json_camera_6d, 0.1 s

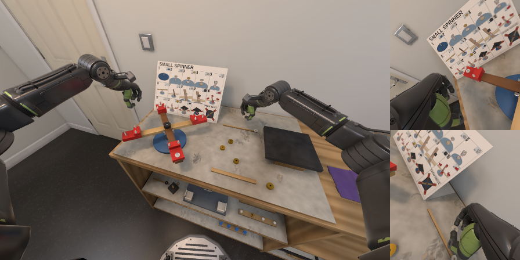R 259 -67 678, -1 72 69, -20 -68 71, 4, tips 18 32 107, 18 58 108, 7 43 69, -9 41 61, -21 40 55. L -276 -120 613, 0 72 69, -20 68 -71, 15, tips 17 -25 107, 17 -68 108, 6 -43 74, -10 -40 66, -21 -39 59. Base. Head 3 44. Camera 517, 0 -72 -69
{"right": {"position": [0.259, -0.067, 0.678], "rotation": [-0.980, 0.134, -0.148, -0.199, -0.680, 0.705], "gripper": 0.004, "thumb": [0.018, 0.032, 0.107], "index": [0.018, 0.058, 0.108], "middle": [0.007, 0.043, 0.069], "ring": [-0.009, 0.041, 0.061], "little": [-0.021, 0.040, 0.055]}, "left": {"position": [-0.276, -0.120, 0.613], "rotation": [0.980, 0.135, -0.145, -0.198, 0.677, -0.709], "gripper": 0.015, "thumb": [0.017, -0.025, 0.107], "index": [0.017, -0.068, 0.108], "middle": [0.006, -0.043, 0.074], "ring": [-0.010, -0.040, 0.066], "little": [-0.021, -0.039, 0.059]}, "base": [0.000, 0.000, 0.000], "head": [0.053, 0.760]}

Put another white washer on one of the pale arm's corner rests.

{"right": {"position": [0.259, -0.074, 0.672], "rotation": [-0.979, 0.135, -0.151, -0.202, -0.679, 0.706], "gripper": 0.001, "thumb": [0.018, 0.034, 0.106], "index": [0.019, 0.056, 0.107], "middle": [0.007, 0.043, 0.069], "ring": [-0.010, 0.041, 0.062], "little": [-0.021, 0.040, 0.056]}, "left": {"position": [-0.276, -0.120, 0.613], "rotation": [0.980, 0.135, -0.145, -0.198, 0.677, -0.709], "gripper": 0.015, "thumb": [0.017, -0.025, 0.107], "index": [0.017, -0.068, 0.108], "middle": [0.006, -0.043, 0.074], "ring": [-0.010, -0.040, 0.065], "little": [-0.022, -0.039, 0.059]}, "base": [0.000, 0.000, 0.000], "head": [0.054, 0.760]}
